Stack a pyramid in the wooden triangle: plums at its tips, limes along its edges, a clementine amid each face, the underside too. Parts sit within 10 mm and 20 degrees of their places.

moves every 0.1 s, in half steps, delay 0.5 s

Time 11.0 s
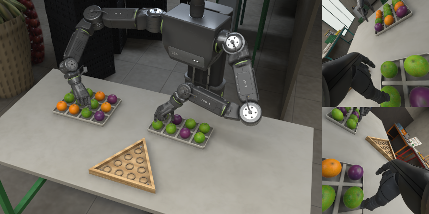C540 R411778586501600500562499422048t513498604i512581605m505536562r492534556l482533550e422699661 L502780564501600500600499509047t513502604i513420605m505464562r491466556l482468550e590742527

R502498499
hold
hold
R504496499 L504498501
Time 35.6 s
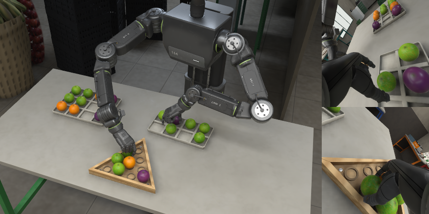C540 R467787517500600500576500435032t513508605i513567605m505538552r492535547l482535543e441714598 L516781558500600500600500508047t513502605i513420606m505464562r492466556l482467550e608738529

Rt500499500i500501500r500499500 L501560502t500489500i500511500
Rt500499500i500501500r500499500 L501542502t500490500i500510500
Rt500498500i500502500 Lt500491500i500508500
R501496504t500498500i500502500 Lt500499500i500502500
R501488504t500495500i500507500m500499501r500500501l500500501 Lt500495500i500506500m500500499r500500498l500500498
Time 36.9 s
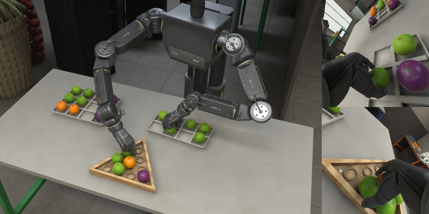C540 R466781518500600500576500435047t512498605i513579605m505536559r492534551l482533546e439710599 L516790558500600500600500508031t513491605i513432605m505464558r492466553l483467548e608741530

R419494618502506499500l500500501e461490619 L456432431500490500500t500487499m500499499r500500498
R417498619502506499500l501500502e470494614 L438440403500486500500
R417500621502506499500e478498614 L430448391500484500500
R417502621502506499500e486496614 L427458388500484500500m500499499r500499499l500499499
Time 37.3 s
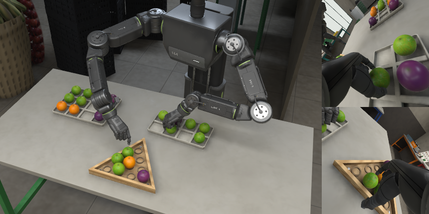C540 R457774531500600499574500433047t512499605i513579605m505537562r491534554l482533548e428703615 L516787558500600500600500508030t513491605i513433606m505464555r492466551l482467545e608739529

R419504620502506499500e494496612 L427466388498482501500
R419506620e501498601 L426472386499482502500
R419508620502506499500 L426478384499482502500
R419510620502506499500 L425484382498482501500r500499499
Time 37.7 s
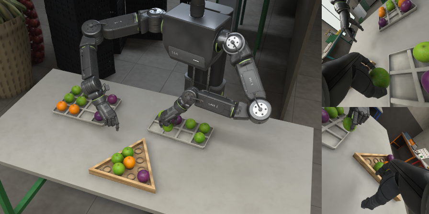C540 R443773550500600499572500430047t512499605i513579605m505537562r492534555l482533549e422701636 L508777546500600500599500514031t512491605i513433605m505463554r492466549l482466544e601734523

R419512618500506500500 L426492384498482501500
R420514616500506500500 L426500384498482501500
R420516616500506500500 L428510383498484501500
R422518615502506499500 L431528386499484502500
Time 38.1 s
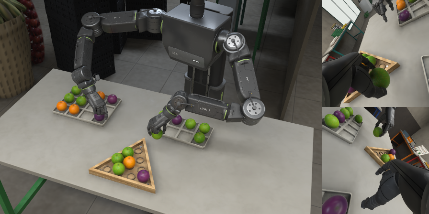C540 R429774570500600500569500428047t512499605i513579605m505537562r492534555l482533550e421700654 L495771527500600500597499524031t512491605i513433605m505462553r492466548l482465543e591730520

R424520613502506499500 L438548397496484501500
R437520594 L454566426496488501500
R453518571501504502500 L473574456
R474512542 L491566482
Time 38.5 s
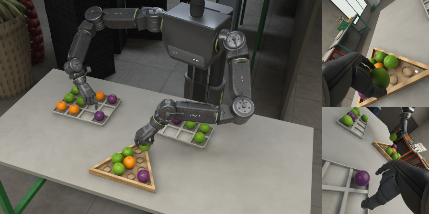C540 R413776592500600499566499425047t512499605i513579605m505537562r492534555l482533550e424700668 L481771505501600501594499534031t512491605i513433605m505462553r492465547l482465543e577728519

L500550494
L504530499
hold
hold
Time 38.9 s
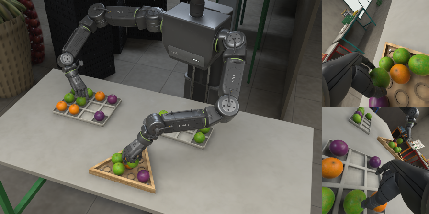C540 R403780607501600499564499423047t512499605i513579605m505537562r492534555l482533550e426701674 L472778491501600501591499541031t512491605i513433605m505462553r492465547l482465543e564729522

hold
hold
hold
hold
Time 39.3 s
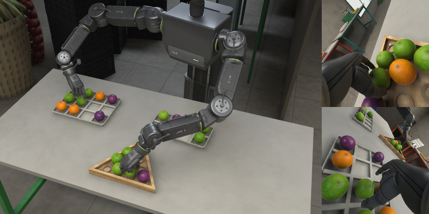C540 R400781611500600500564500423047t512499605i513579605m505537562r492534555l482533550e426701675 L471786489500600500591500541031t512491605i513433605m505462553r492465547l482465543e562731524

L504498501
R506498498 L506496500
hold
hold
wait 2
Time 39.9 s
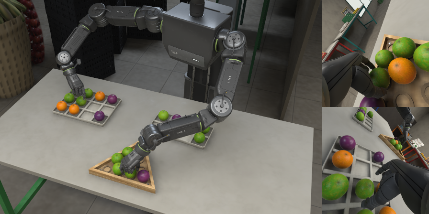C540 R400781611500600500564500423047t512499605i513579605m505537562r492534555l482533550e426701675 L471787489500600500591500541031t512491605i513433605m505462553r492465547l482465543e562731524

R502528501t500505500i500494500 L502502501t501493500i501506500
R502556501t500510500i500488500 L502504501t499500500i500501500
R502560501t500511500i500488500 Lt500501500i500499500
R502540499t500510500i500495500 L502502499t500501500i500499500
R502518499500500500500t500503500 Lt500502500i500498500
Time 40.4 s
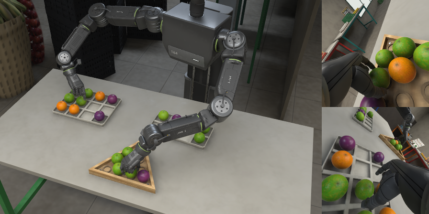C540 R400781611500600500564500423046t512499605i513579605m505537562r492534555l482533550e426701675 L471787489500600500591500541031t512491605i513433605m505462553r492465547l482465543e563731523

R504506501t501501500i501494500 L504496501t500502500i500498500
Rt501506500i501489499m500500498r500500498l500500498 L502488501t501508500i500492500m500501504r500500502l500501503
Rt501510499i501486498m500500497 L503476503i500491500m500502506r500501503
Ri501488499r500500497l500500498 L507454509500502500500i500493500m500501506r500501506l501502503e515484481
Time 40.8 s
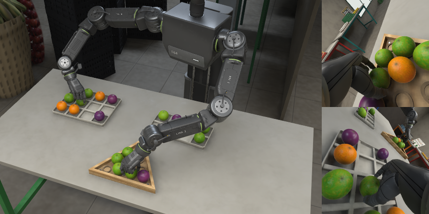C540 R400789611500600500563500423032t512508605i512570605m505537562r492534555l482533550e425704671 L471787489500600500591500541034t512493605i513431605m505462553r492465547l482465543e562732524

Rt501512499i501487499m500500497l500500498e496496493 L514436521500508500500m500500505l501501504
R502496501r500500498 L528440540500518500500m500500504r500500504
R502488501m500500497r500500498l501500498 L540456560502528499500l500500502
R506468498r500500498 L547476572502534499500l500500501
